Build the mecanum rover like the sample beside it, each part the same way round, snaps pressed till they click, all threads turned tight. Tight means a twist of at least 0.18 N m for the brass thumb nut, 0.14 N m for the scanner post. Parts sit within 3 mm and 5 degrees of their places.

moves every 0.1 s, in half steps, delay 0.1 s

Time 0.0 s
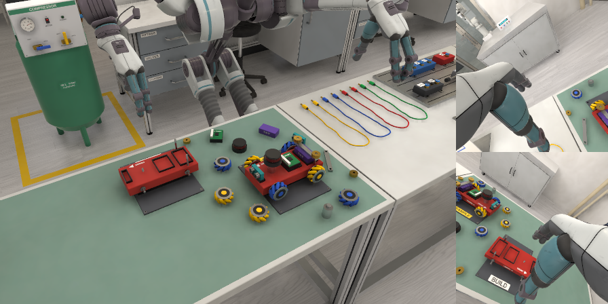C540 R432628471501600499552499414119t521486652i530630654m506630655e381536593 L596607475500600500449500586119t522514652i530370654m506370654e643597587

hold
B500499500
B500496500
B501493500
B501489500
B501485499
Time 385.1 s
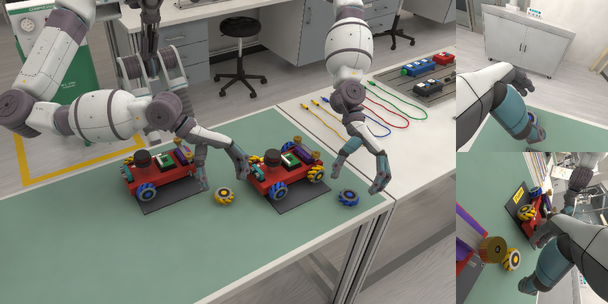C540 R492676433524579443592500539080t522508653i534608655m509610654e346643471 L583675430459571442418500558081t521493653i534392654m509391655e591584577

R498550500500502500500t500505500i500495500m500495500 L502550500t500495500i500506500m500505500
R498542500t500505500i500495500m500495500 L502540500t500495500i500505500m500505500
R500530502i500495500m500495500 L500528500t500495500i500505500m500505500
R500512500t500504500i500495500m500495500 L500514502t500495500i500505500m500505500
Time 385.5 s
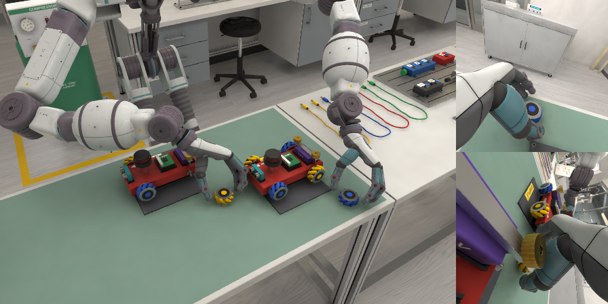C540 R492685433523579443593500538069t522514653i534602655m509603654e346646473 L583684430459570442418500558069t521487653i534398654m509397655e590593578

Rt500504500i500495500m500495500 Lt500496500i500505500m500505500
Rt500504500i500495500m500495500 Lt500496500i500505500m500505500
Rt500504500i500495500m500495500 Lt500496500i500505500m500505500
Rt500504500i500495500m501495500 Lt500496500i500505500m500505500
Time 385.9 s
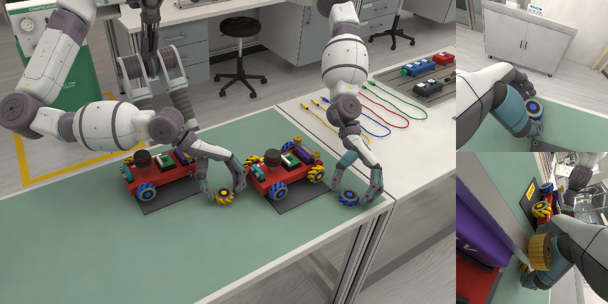C540 R493685433523579443593500538060t522518653i533599655m509598654e346646474 L583685430459570442418500558058t521482653i534404654m509403655e590594578

Rt500504500i500495500m501495500 Lt500496500i500505500m500505500
Rt500504500i500495500m500495500 Lt500496500i500505500m500505500
Ri500495500m500495500 Lt500496500i500505500m500501500
Rt500499500i500495500m499500500 Lt500501500i500505500
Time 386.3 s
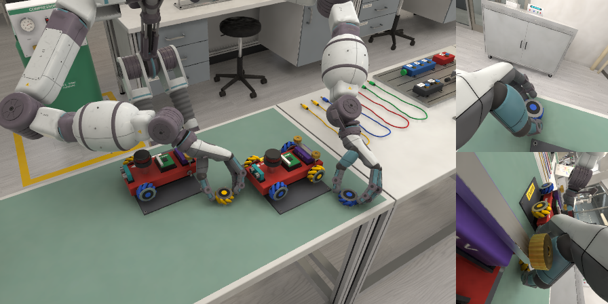C540 R492685433523579443593500538052t522521653i533595655m509593655e346646474 L583685430459570442418500558050t522479653i534410655m509407655e590594578

Ri501495500 Li500505500
Ri501495500m500501500 Lt501483498i499507499m500509498
Ri501494500 Lt503463491i498514496m499518494
R498504498i500494500 Lt505450484i497521494m499523492
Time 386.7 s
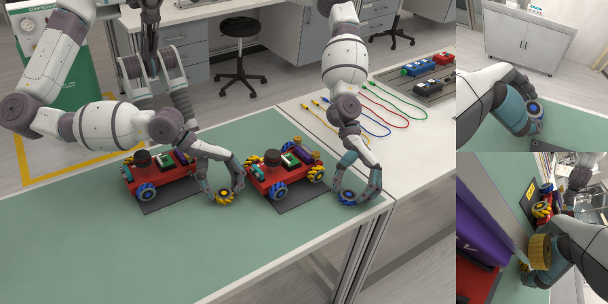C540 R493685433524579443593500538053t522519653i534593655m509593655e346646474 L583685430459570442418500558046t522477653i534413654m509408654e590594578

Rt500509499i500495499m500496499 Li497521494m499523492
Rt502528495i499487497m500487496 Lt503453483i497520494m500527490
Rt504544487i498478494m499479493
Rt505547485i498474493m499479493 Lm500528490
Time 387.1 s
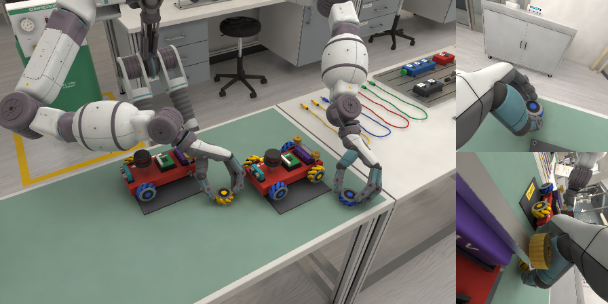C540 R492685433524579443593500538047t521523653i534592655m509590654e346646474 L583684430459570442418500558042t523474653i534416654m508407655e590594578

Rt505547484i497472492m499478492
Rt505547484
Rm500479493
hold
hold
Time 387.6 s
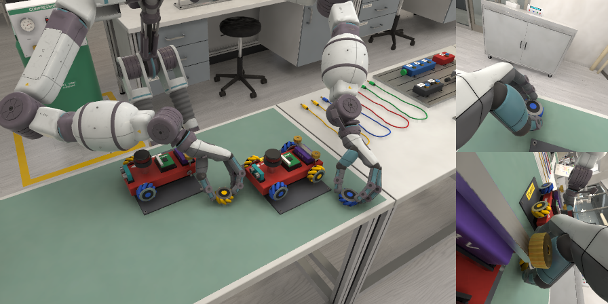C540 R492685433524579443593500538045t521524653i534591655m508589653e346646474 L583684430459570442418500558042t523474653i534416654m508407655e590594578

R498476498510498506500 L502470498
R492450498524498511500 L502432498e506434498
R484448493541498517500 L502396496t501455484e506404500
R476472495557496526500 L496386502
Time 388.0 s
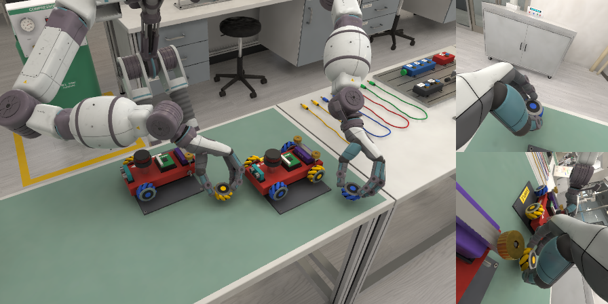C540 R490678433518588457592500539045t521524653i534591655m509588654e348639468 L583672430459570441418500557042t523474653i534415654m508407655e591583579

R476486493565494530500 L492380504504504498500e502400510
R478490493569494530500 L480386505506510496500
R480492493569496532500 L450410514514522488500e484380493
R478494493567496532500e549492484 L417440527523536481500e473376481
